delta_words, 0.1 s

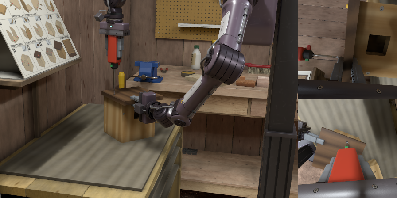R -128 238 1562, 0 100 1, -86 -1 51, 42. L -47 410 1500, -54 -1 84, 0 100 1, 15. Base. Camera 595, 1 26 97, 100 -2 0

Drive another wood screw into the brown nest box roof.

R down 12 away 1 tipaway 0 close 10 L left 1 tipaway 0 close 15 B500500500
